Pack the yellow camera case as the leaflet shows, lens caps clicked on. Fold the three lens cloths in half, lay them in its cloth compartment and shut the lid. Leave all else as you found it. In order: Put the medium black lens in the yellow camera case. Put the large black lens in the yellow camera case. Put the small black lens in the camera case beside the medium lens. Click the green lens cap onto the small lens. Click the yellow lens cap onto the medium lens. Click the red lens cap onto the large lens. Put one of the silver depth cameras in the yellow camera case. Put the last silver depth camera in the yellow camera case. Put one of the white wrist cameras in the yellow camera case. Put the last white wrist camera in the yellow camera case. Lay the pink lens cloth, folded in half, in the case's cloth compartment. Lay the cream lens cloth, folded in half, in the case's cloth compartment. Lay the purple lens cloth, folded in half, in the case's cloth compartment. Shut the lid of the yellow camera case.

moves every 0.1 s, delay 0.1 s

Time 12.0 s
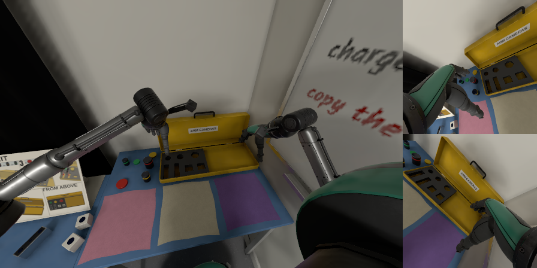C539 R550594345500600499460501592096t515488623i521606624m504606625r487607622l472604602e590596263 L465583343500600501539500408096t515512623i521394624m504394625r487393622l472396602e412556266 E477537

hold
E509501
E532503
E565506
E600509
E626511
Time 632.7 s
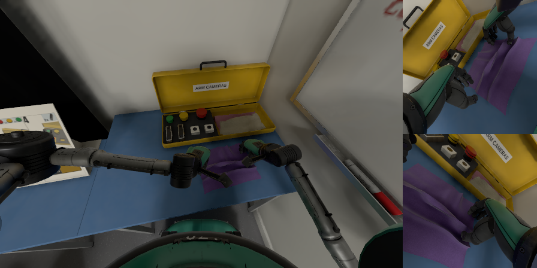C552 R549632320500600500475500597048t515518624i521580625m504581625r487580622l473582609e583598218 L501620304501600501467501406030t515476625i521431625m504431625r487431622l473429610e408561283 E500546

R500500497t500503500i500495500m500495500r500495500l500496500
R500500497i500497500m500496500l500496500
R500500497500501500500t500508499i500495499m500498500r500495500l500495500
R500499497t500501500i500498500r500497500l500499500
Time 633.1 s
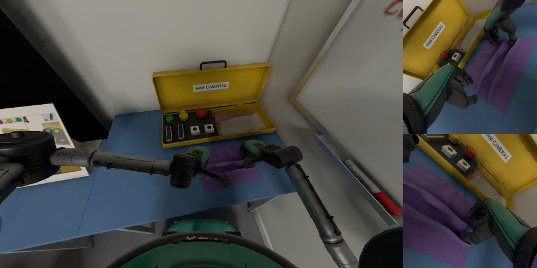C552 R549632319500600500475500597041t515519624i521575625m504576625r487575622l473577609e583598218 L501620304501600501467501406030t515476625i521431625m504431625r487431622l473429610e408561283 E500546

R500499497t500503500i500495500m500495500r500495500l500496500
R500500497t500502500
R500500497t500503500i500495500r500495500l500496500
R500500497500501500500t500503500m500495500l500496500
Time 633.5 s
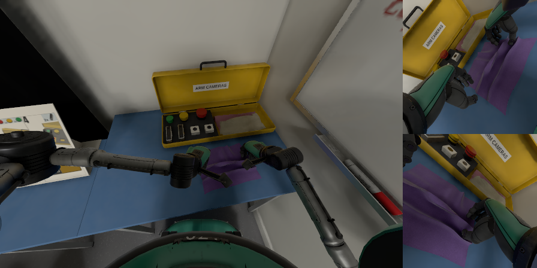C552 R549632317500600500476500597032t515523624i521570625m504571625r487570622l473573609e583597216 L501620304501600501467501406030t515476625i521431625m504431625r487431622l473429610e408561283 E500546

R500500497t500503500
Rt500506499i500496499m500498500
Rt500500501i500499500m500499500
Rt500503500i500498500m500499500
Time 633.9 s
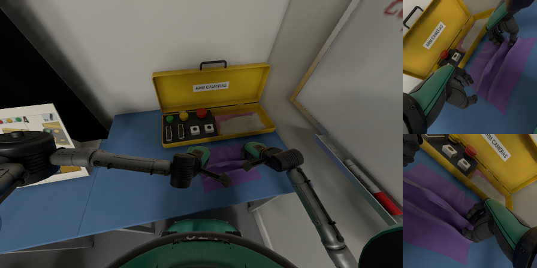C552 R549632316500600500477500597024t515527624i521566625m504567625r487567622l472569609e583597215 L501620304501600501467501406030t515476625i521431625m504431625r487431622l473429610e408561283 E500546

Rt501511497i500494499m500496499
Rt500499500i500501500m500500501
Rt499497501m500501501
Rt499493502m500502501
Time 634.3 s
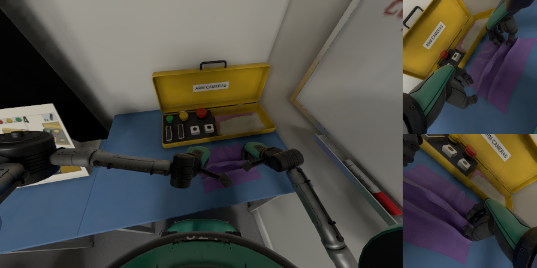C552 R549632316500600500476500597014t516534623i521562624m504564625r487567622l472569609e583597215 L501620304501600501467501406030t515476625i521431625m504431625r487431622l473429610e408561283 E500546

hold
R499500500t500503500i500498500m500496499r500496500l500497500
Rt500506500i500496500m500494499r500494500l500495500
Rr500494500l500495500
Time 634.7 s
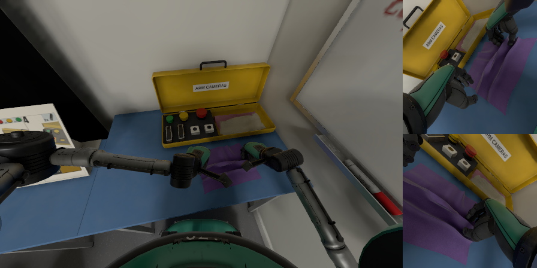C552 R549632316500600500476500597021t515529624i521565625m504564625r487565622l472568609e583597215 L501620304501600501467501406030t515476625i521431625m504431625r487431622l473429610e408561283 E500546

Rt500505500i500496500m500495500r500494500l500494500
Rt500505500i500496500m500496500r500494500l500494500
Ri500496500m500496500r500494499l500494500
Rt500505500i500496500m500495500r500494499l500494500
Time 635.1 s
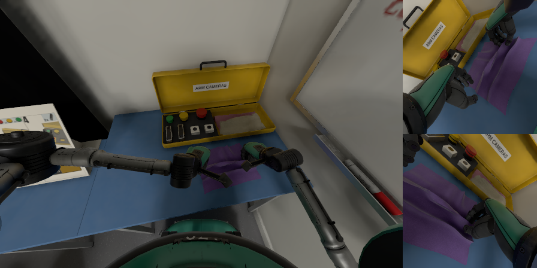C552 R549632316500600500476500597009t515536625i521560625m504558625r487557622l472560609e583597215 L501620304501600501467501406030t515476625i521431625m504431625r487431622l473429610e408561283 E500546

Rt500505500i500496500m500496500r500495500l500494500
Rt500505500i500496500m500496500
Rt500505500i500495500m500495500r500495500l500494500
Rt500506500i500495500m500495500r500495500l500495500
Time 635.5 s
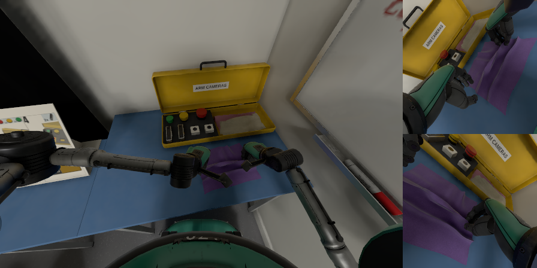C552 R549632316500600500476500597000t515540625i521556626m504553626r487551622l472553610e583597215 L501620304501600501467501406030t515476625i521431625m504431625r487431622l473429610e408561283 E500546

Ri500494500m500494500
Rt500503499i500493499m500494499
Rt500504498i500493498m500496498
Rt501516495i499493497m500495497
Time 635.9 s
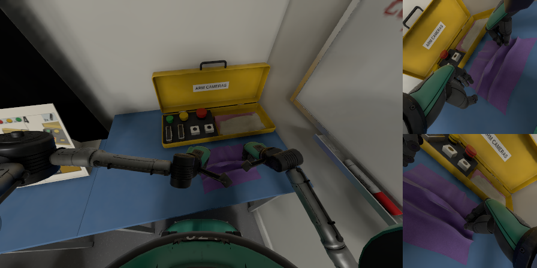C552 R549632316500600500476500597000t515538626i521553626m504551627r487547622l472549610e583597215 L501620304501600501467501406030t515476625i521431625m504431625r487431622l473429610e408561283 E500546

Rt502525492i499491496m501494496
Rt502529490i498489495m501492496
hold
hold
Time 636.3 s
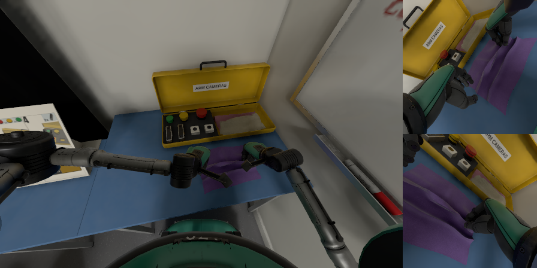C552 R549632316500600500476500597000t516542626i521554626m504551626r487547622l472549610e583597215 L501620304501600501467501406030t515476625i521431625m504431625r487431622l473429610e408561283 E500546

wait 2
R500497500
R500493500
R500491500
R500491500
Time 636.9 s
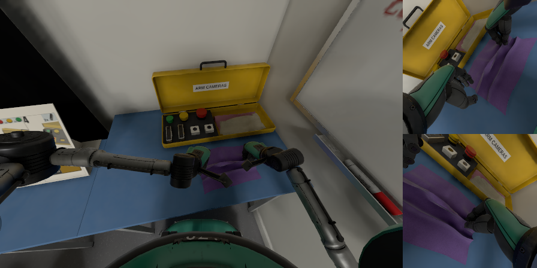C552 R549631316500600500476500597000t515542626i520554626m503551626r487547622l472549610e583597215 L501620304501600501467501406030t515476625i521431625m504431625r487431622l473429610e408561283 E500546

R500491500
R500491500
R500491500
R500491500
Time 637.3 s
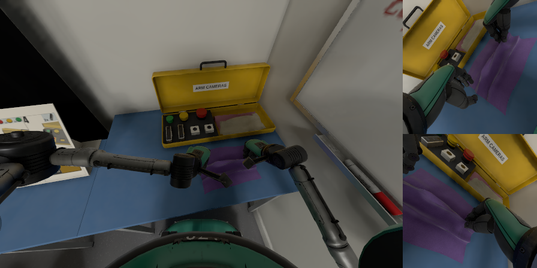C552 R549627316500600500476500597000t515542626i520554626m503551626r487547622l472549610e583597216 L501620304501600501467501406030t515476625i521431625m504431625r487431622l473429610e408561283 E500546

R500491500
R500492500
R500495500
hold
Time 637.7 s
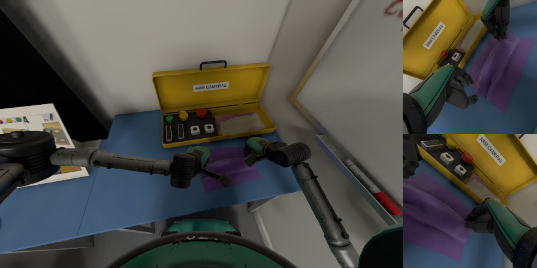C552 R549624316500600500477500597000t515542626i520554626m503551626r487547622l472549610e584597218 L501620304501600501467501406030t515476625i521431625m504431625r487431622l473429610e408561283 E500546

hold
hold
hold
hold
R500497501500502500500
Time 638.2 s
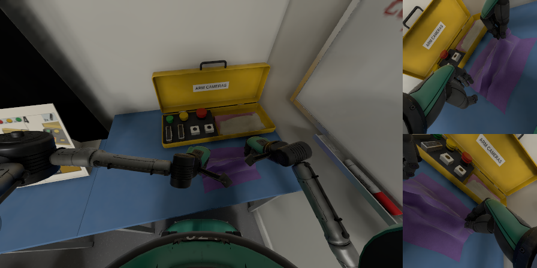C552 R549623317500600500476500597000t515542626i520554626m503551626r487547622l472549610e584597218 L501620304501600501467501406030t515476625i521431625m504431625r487431622l473429610e408561283 E500546

R501494501500505500500
R501492501500506500500
R501492500500506500500
R501493500500506500500
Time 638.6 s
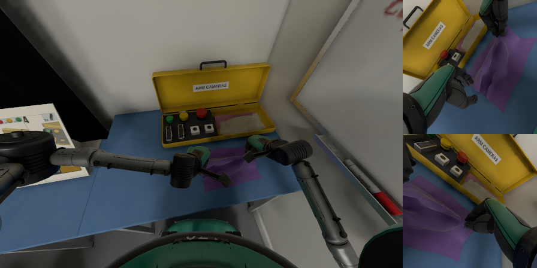C552 R549621317500600500483500599000t515542626i520554626m503551626r487547622l472549610e582598218 L501620304501600501467501406030t515476625i521431625m504431625r487431622l473429610e408561283 E500546

R501493501500506500500
R501492501500506500500
R501492501500506500500
R501493501500506500500
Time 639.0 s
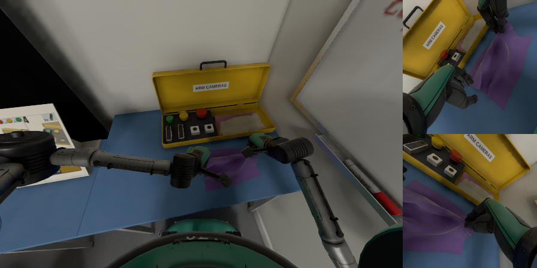C552 R549617317500600500493500600000t515542626i520555626m503551626r487547622l472549610e580599220 L501620304501600501467501406030t515476625i521431625m504431625r487431622l473429610e408561283 E500546

R502493501500506500500
R502493501500506500500
R501493501500506500500
R500495500
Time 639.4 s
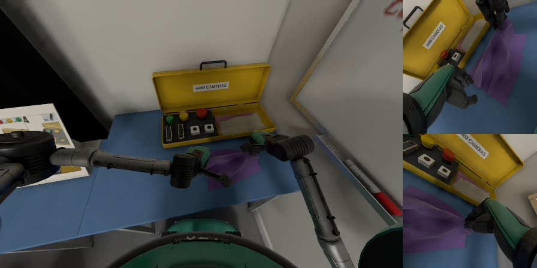C552 R550615318500600500501500600000t515542626i520555626m503551626r487547622l472549610e578600221 L501620304501600501467501406030t515476625i521431625m504431625r487431622l473429610e408561283 E500546

hold
hold
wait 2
L504500501503497497500
L509501503507494494500
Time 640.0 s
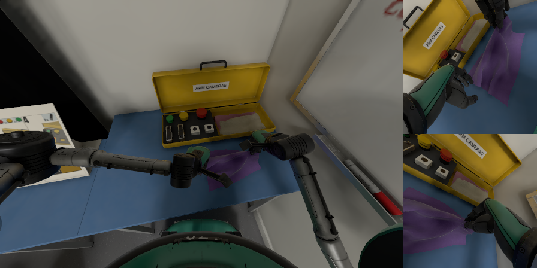C552 R550614318500600500502500600000t515542626i520555626m503551626r487547622l472549610e577600222 L501620304501600501467501406030t515476625i521431625m504431625r487431622l473429610e408561283 E500546

L511501503508493493500
L511501504508492493500
L510502503508492492500
L511502503509493492500
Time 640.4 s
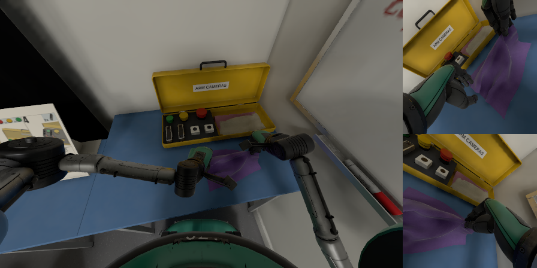C552 R550614318500600500502500600000t515542626i520555626m503551626r487547622l472549610e577600222 L505620306509599512477514404030t515476625i521431625m504431625r487431622l473429610e411566282 E500546

L511501504509493493500
L511502503508492493500
L510504503508492492500
L510506504508493493500
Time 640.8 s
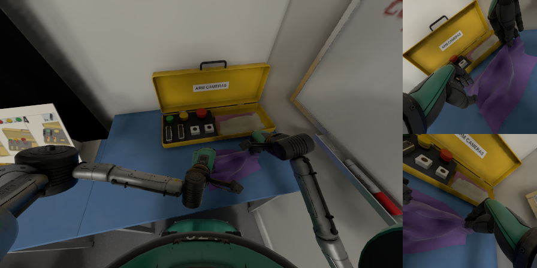C552 R550614318500600500502500600000t515542626i520555626m503551626r487547622l472549610e577600222 L510621308517595525490527404030t515476625i521431625m504431625r487431622l473429610e415572280 E500546

L508510505505496496500
L506513506e509504501
L505513506e506501502
L504511505
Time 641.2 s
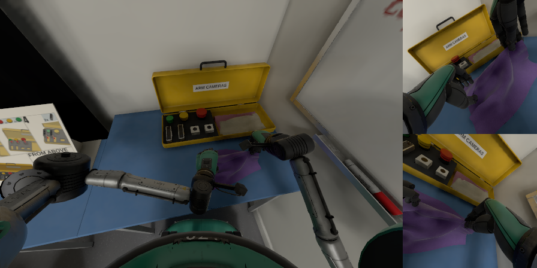C552 R550614318500600500502500600000t515542626i520555626m503551626r487547622l472549610e577600222 L514625310521592533498534406030t515476625i521431625m504431625r487431622l473429610e419576279 E500546

L502509503
R500500500 L502507502
L501504502
hold
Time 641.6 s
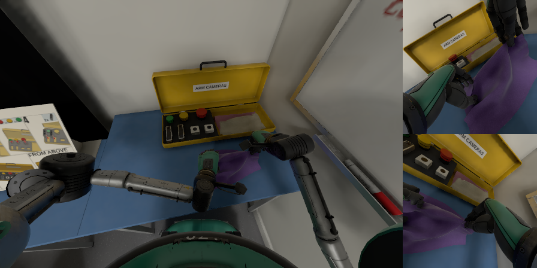C552 R550614318500600500502500600000t515542626i520555626m503551626r487547622l472549610e577600222 L515630312521592533498534406030t515476625i521431625m504431625r487431622l473429610e421577279 E500546

hold
hold
L500501500499500500500t500497500i500502500m500502500r500502500l500502500
L500501500498500500500t501490498i499504499r500506500l500506500
L500501500497500500500t502478494i499510498m500505499
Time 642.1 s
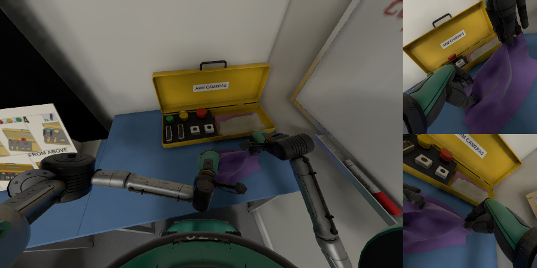C552 R550614318500600500502500600000t515542626i520555626m503551626r487547622l472549610e577600222 L515630312522592532498534406029t515476625i521431625m504431625r487431622l473429610e421577279 E500546

L500501500497500500500t504467487i499517495m500508497r500505500l500505500
L500501500497500500500t504466483i499519493m500511496
L501501501497500500500t503476487i500515494m501509497r500503500l500503500
L501501501497500500500i500516494m501506499r500503500l500503500
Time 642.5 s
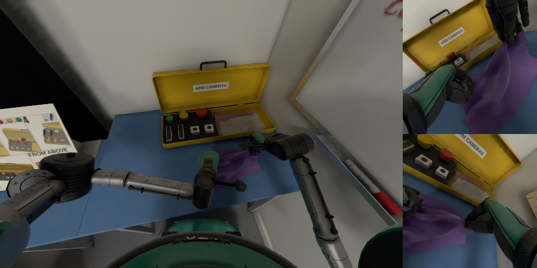C552 R550614318500600500502500600000t515542626i520555626m503551626r487547622l472549610e577600222 L515631312521593528498530404000t517452618i520441623m504440622r487437622l473435610e421577279 E500546

L501501500497500500500t503482490r500504500l500504500
Lt502485492i498516494m500504499r500504500l500504500
Lt501489495i498514496m500503500r500504500l500504500
Lt500493498i498512497m500502500
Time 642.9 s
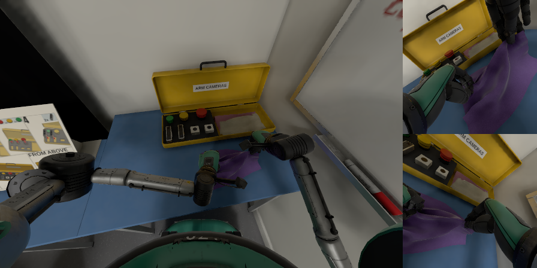C552 R550614318500600500502500600000t515542626i520555626m503551626r487547622l472549610e577600222 L515631312522594525498526403000t517450618i522440624m505443622r487441622l473439610e421577279 E500546

Lt500498500i500510498m500501501r500502500
Lt500501501i500508498m500500501r500502500l500502500
Lt499503502i500507498r500502500l499502500
Lt499505503i499505499m500499501
Lt499506503i499504499
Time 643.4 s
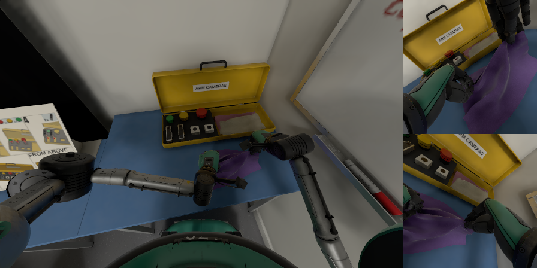C552 R550614318500600500502500600000t515542626i520555626m503551626r487547622l472549610e577600222 L515631312522594525498526403000t517452620i522441625m504444624r487445622l473443610e421577279 E500546

Lt500505502i500502500r500501500l500501500
Lr500502500l500502500
hold
Lt500502501
hold
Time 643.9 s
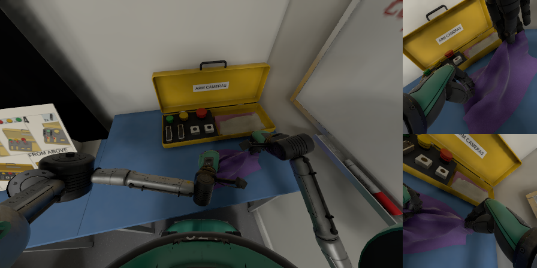C552 R550614318500600500502500600000t515542626i520555626m503551626r487547622l472549610e577600222 L515631312521594525498526403002t515460624i521444625m504443625r487448622l472446610e421577279 E500546

Li500501500m500501500r500503500l500503500
Lt500497500i500504500m500504500r500506500l500506500
Lt500497500
Lt500497500i500505500m500504500
Lt500496500i500505499m500504500
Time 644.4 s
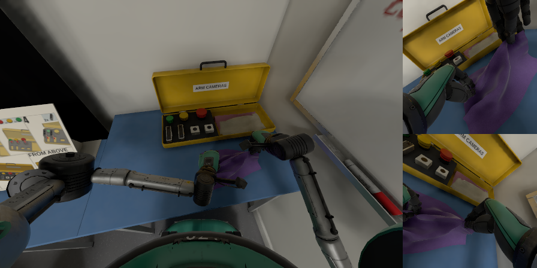C552 R550614318500600500502500600000t515542626i520555626m503551626r487547622l472549610e577600222 L515631312521594525498526403000t515460624i521446626m504447625r487453622l472451610e421577279 E500546

Lt500495500i500506499m500504500
Lt500494499i499507498m500504500
Lt500498499m500505500
Lt500491497i499506498m500502499
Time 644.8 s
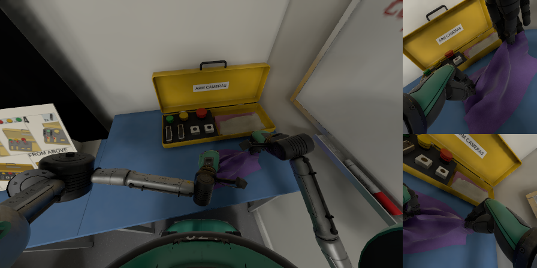C552 R550614318500600500502500600000t515542626i520555626m503551626r487547622l472549610e577600222 L515631312522594525498526403000t515460626i522447626m504449626r487453622l472451610e421577279 E500546

Lt501484494i499509496m500503497
Lt502476491i499512495m500504497
hold
hold
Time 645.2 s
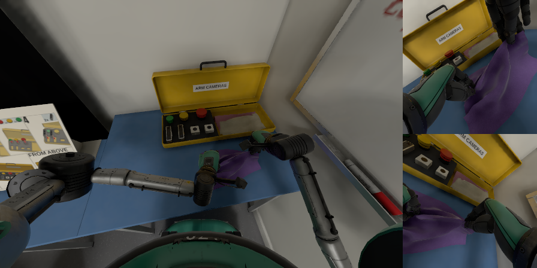C552 R550614318500600500502500600000t515542626i520555626m503551626r487547622l472549610e577600222 L515631312521594525498526403000t515458625i522447626m504449625r487453622l472451610e421577279 E500546

hold
L500497500
L500494500
L500492501
L500492500
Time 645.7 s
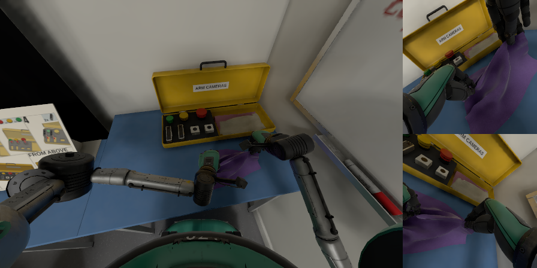C552 R550614318500600500502500600000t515542626i520555626m503551626r487547622l472549610e577600222 L515630312521594525498526403000t515458625i523447626m504449625r487453622l472451610e421577279 E500546

L500492500e500495504
L500492500
L500492500
L500493500
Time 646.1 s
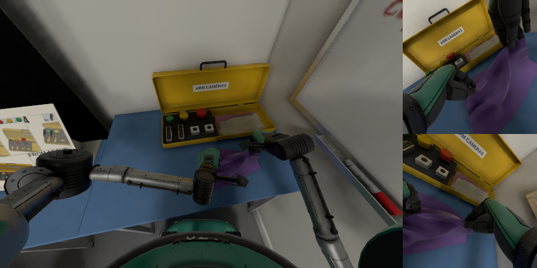C552 R550614318500600500502500600000t515542626i520555626m503551626r487547622l472549610e577600222 L515627312522594525498526403000t515458625i523447626m504449625r487453622l472451610e420575280 E500546

L500495500
hold
hold
hold
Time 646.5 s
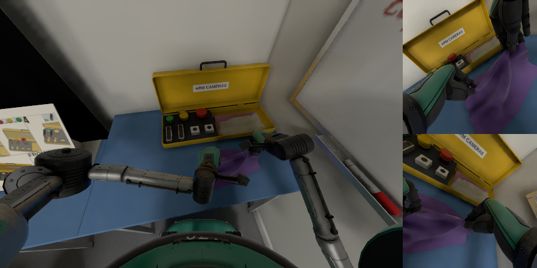C552 R550614318500600500502500600000t515542626i520555626m503551626r487547622l472549610e577600222 L515625312522594525498526403000t515458625i523447626m504449625r487453622l472451610e420575281 E500546

hold
R500499500 L500495499501500500500
R500498500 L500489499502501499500
R501497501 L500486500503502499500
R501497501 L499487500502502499500
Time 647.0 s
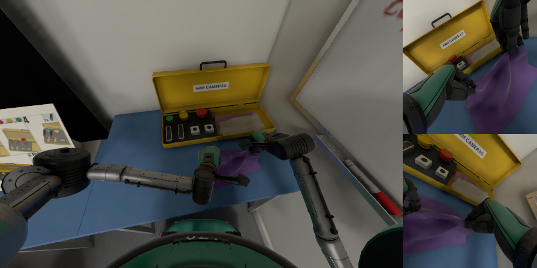C552 R550614318500600500502500600000t515542626i520555626m503551626r487547622l472549610e577600222 L515622312523594527497528404000t515458625i523447626m504449625r487453622l472451610e420574281 E500546

L499487500502501499500
R500498500 L500487499502501498500
R501496501 L500487500503502498500e496494503
R501495501 L500487500
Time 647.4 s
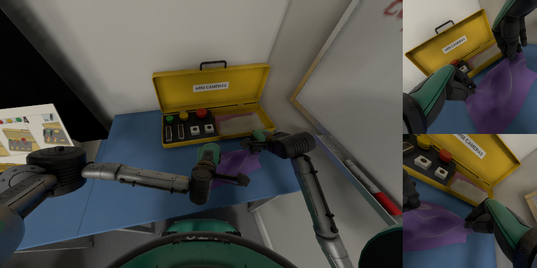C552 R550613318500600500502500600000t515542626i520555626m503551626r487547622l472549610e577600222 L515616312525592529496531405000t515458625i523447626m504449625r487453622l472451610e418573281 E500546

R501493502 L500487502
R501491503 L500487502
R501489503 L501487503
R501489503 L501487503
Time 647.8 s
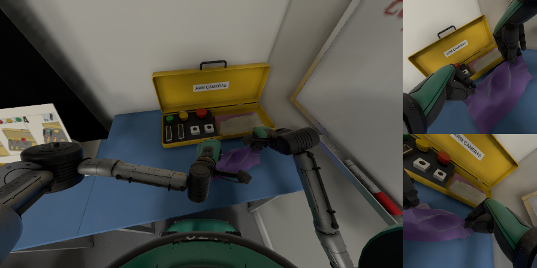C552 R551610319500600500502500600000t515542626i520555626m503551626r487547622l472549610e577600225 L515611313526592530495532405000t515458625i523447626m504449625r487453622l472451610e417570282 E500546

R501488504 L501486503
R501488504 L501486503
R501487504 L501487503e501493505
R501488503 L501487503e501492505
